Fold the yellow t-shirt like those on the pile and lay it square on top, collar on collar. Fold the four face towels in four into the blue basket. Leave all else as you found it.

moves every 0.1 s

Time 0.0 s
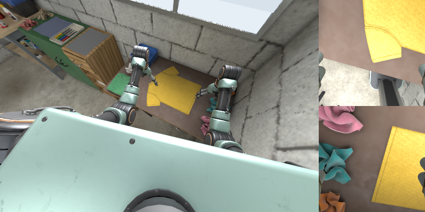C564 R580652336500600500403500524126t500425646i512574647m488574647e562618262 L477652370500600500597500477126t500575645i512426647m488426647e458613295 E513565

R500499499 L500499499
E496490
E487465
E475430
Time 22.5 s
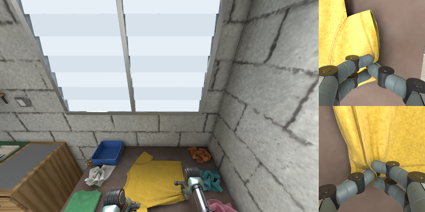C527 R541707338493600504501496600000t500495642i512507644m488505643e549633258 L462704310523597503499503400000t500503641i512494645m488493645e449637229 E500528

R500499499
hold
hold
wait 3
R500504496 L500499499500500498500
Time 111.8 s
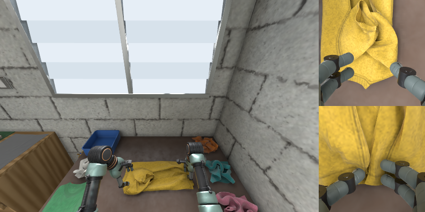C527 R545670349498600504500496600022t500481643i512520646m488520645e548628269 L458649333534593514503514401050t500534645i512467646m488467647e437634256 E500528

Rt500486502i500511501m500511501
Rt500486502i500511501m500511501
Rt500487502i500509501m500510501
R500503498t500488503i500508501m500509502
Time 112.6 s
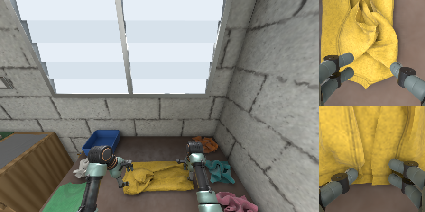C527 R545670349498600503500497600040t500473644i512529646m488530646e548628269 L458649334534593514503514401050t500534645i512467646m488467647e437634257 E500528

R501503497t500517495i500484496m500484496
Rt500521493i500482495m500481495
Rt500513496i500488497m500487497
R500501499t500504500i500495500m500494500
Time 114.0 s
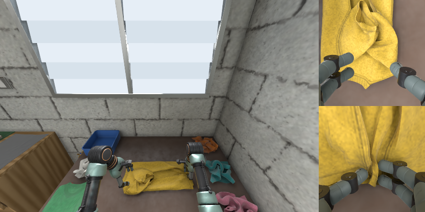C527 R545671349498600504500496600015t500485643i512517645m488516645e548628269 L458649334534593514503514401050t500534645i512467646m488467647e437634257 E500528

R500503498t500487503i500509502m500510503
R501503498t500486503i500508502m500509503
Rt500487503i500507501m500509502
R501503498t500498501i500499500m500501500
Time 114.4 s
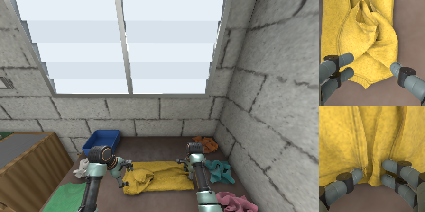C527 R545670349498600504500496600027t500478644i512523646m488521646e548628269 L458649334534593514503514401050t500534645i512467646m488467647e437634257 E500528

Rt500506499i500494499m500495499
Rt500514496i500487497m500489497
R500503499t500521492i500482494m500483495
R500502499t500524489i500481492m500481493
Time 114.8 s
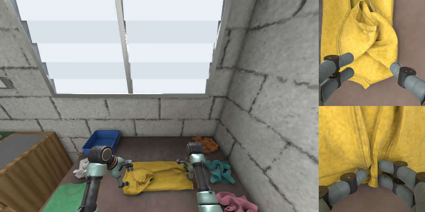C527 R545671349498600503500497600009t500489641i512514644m488514644e548628269 L458649334534593514503514401050t500534645i512467646m488467647e437634256 E500528

Rt500515493i500486495m500486495
R501501498t500507498i500493498m500492498
R501502498t500501501i500497500m500496500
Rt500499502i500500501m500499501
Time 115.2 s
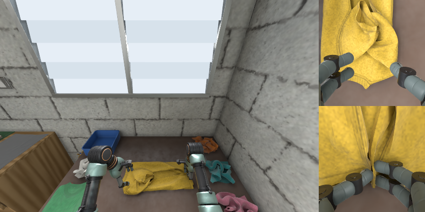C527 R545671349498600504500496600000t500493640i512510643m488511644e548628268 L458649333534593514503514401050t500534645i512467646m488467647e437634256 E500528

Rt500497502i500501501m500500501
R501503499t500496503i500502502m500501502
Rt500496503m500502502
Ri500502502
Rt500494503i500503502m500504502
Rt500496502m500503501
Rt500500501i500499500m500500501
R501503498t500504499i500497499m500497500
hold
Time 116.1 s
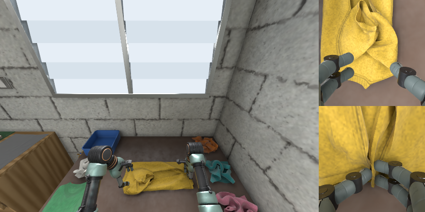C527 R545671349498600504500496600001t500492643i512510645m488510645e548628269 L458649334534593514503514401050t500534645i512467646m488467647e437634257 E500528

Rt500509496i500492497m500492497
Rt500513494i500488496m500489496
Rt500521488i500482492m500482492
Rt500523486i500480491m500480491
Rt500524485i500480490m500479490
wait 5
R499497498 L496494505503504503500
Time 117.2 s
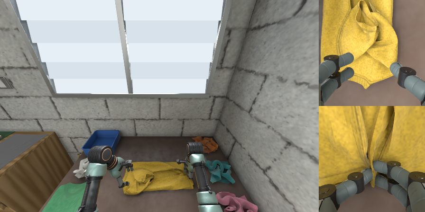C527 R545670349498600504500496600000t500494643i512509645m488510645e548628269 L458649334534593514502514401050t500534645i512467646m488467647e437634256 E500528

R498491498499500501500 L491489511507508506500
R497487499i500480490 L488486515510510507500
R498485500500500501500 L488486514510510507500
R497484499500500501500 L488486513510510507500
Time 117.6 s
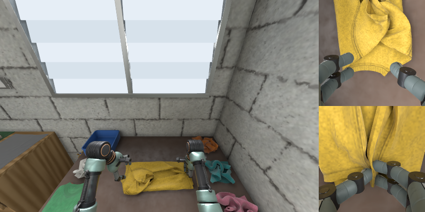C527 R544666348497600503500497600000t500494643i512508645m488509645e547627269 L453643340527594522486527405050t500534645i512467646m488467647e436632260 E500528

R497484499 L489486513510510507500
R496485499501500502500 L491488514509510508500
R495485500502500503500 L492489514508510509500
R495486500502500503500 L493490514507510509500
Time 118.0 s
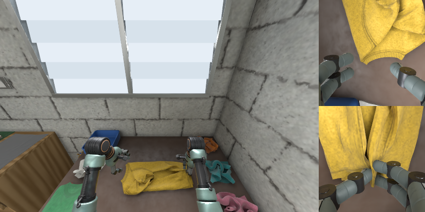C527 R542659349494600505500495600000t500494643i512508645m488509645e546626270 L448638347519593531467536413050t500534645i512467646m488467647e435631265 E500528

R495486499502500503500 L493489514507510508500
R495485499502500504500 L493489514507509508500
R496486499502500504500 L493490513506509508500
R498491499502500502500 L496493508504506506500
